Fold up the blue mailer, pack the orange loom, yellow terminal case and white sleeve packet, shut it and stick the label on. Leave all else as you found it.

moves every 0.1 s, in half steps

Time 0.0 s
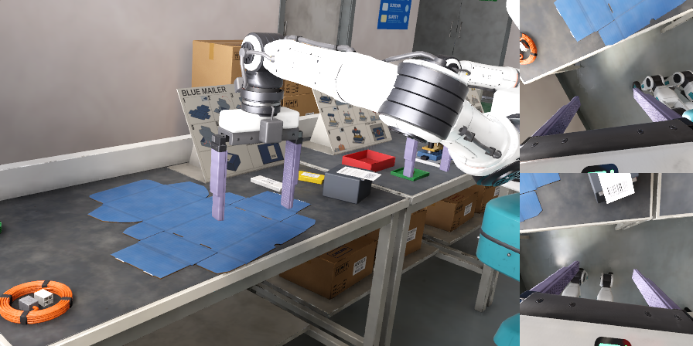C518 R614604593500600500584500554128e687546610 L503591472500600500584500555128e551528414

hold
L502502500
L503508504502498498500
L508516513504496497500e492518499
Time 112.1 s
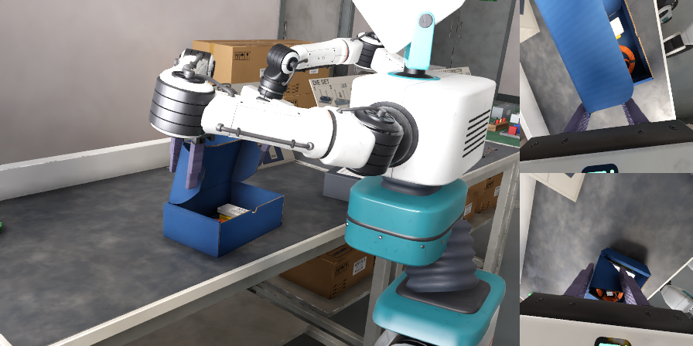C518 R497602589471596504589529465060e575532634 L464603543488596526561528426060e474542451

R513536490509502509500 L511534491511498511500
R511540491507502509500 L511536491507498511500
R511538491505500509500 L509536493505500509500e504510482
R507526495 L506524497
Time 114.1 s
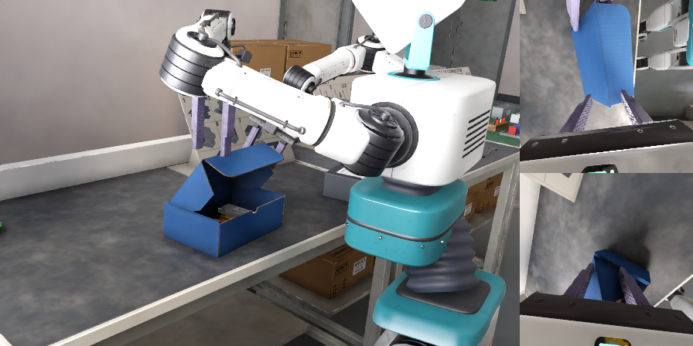C518 R500611588462592510586539466060e576534635 L480586545500600500582500443068e475529471

L541534539e501500538
L528540502e496510501
L522542485e494516485
R503498506 L520544484500500498500e494516485
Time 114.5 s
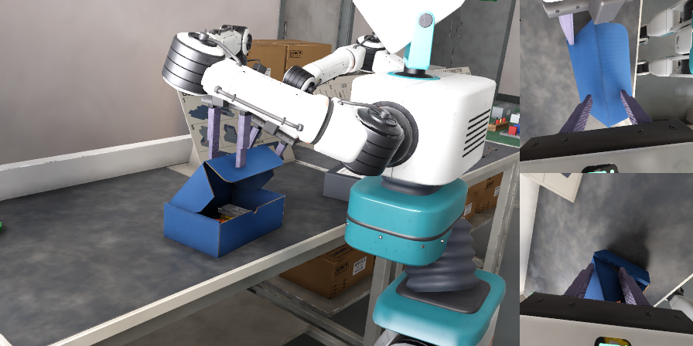C518 R500611588463592510586538466060e576534635 L487594549499600500582501442068e475530475

R521488525 L516546486
R542476537498500500500 L514542488
R553474515486504496500 L509530493
R555476479474506495500 L502512498
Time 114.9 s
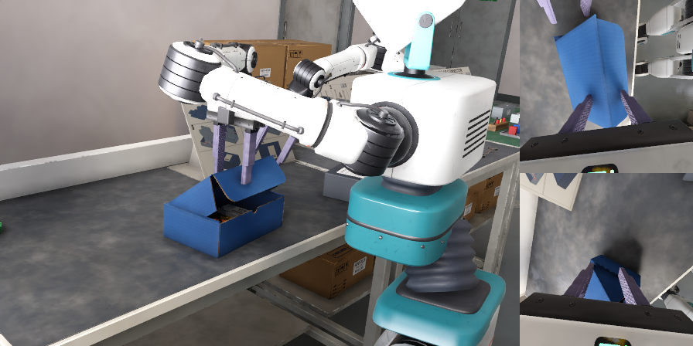C518 R508607592464593506586536464060e586534640 L490602547499600500582500442068e474533474

R555476461471506492500
R558476459469506492500e550504516
R558476459469506492500e554506517
R558476457468506494500e553512515
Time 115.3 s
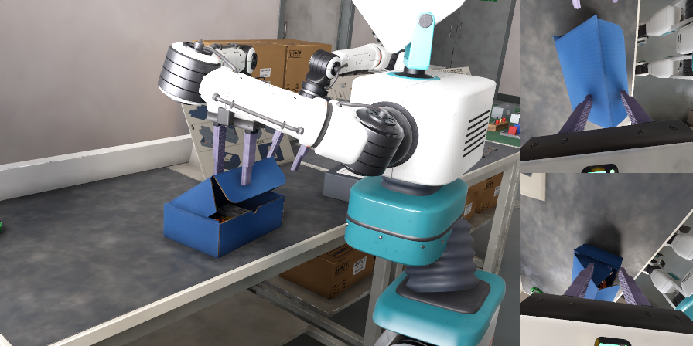C518 R521601584468594486585522453060e598535644 L490602547500600500582500442068e474533474

R556474457468506494500e553514513
R551476462471504492500
R531486476480502496500
hold
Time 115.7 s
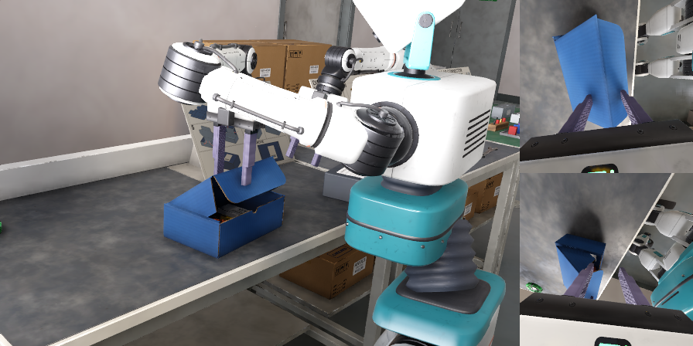C518 R532597576471590469584509447060e608538647 L490602547500600500582500442068e474533474

R502500498498500498500
hold
hold
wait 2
R498502502
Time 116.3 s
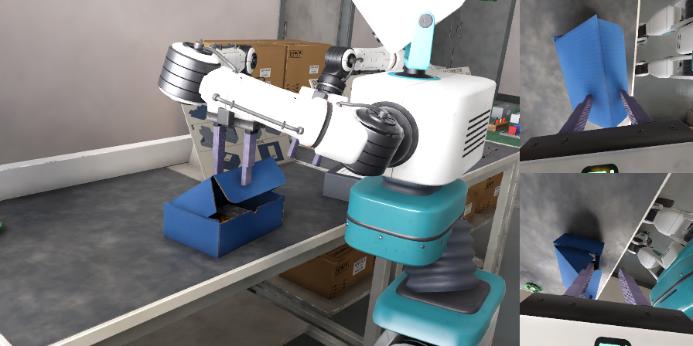C518 R532597576472590468584508447060e608538647 L490602547500600500582500442068e474533474

R500502502
hold
hold
hold
R483502472487502504460
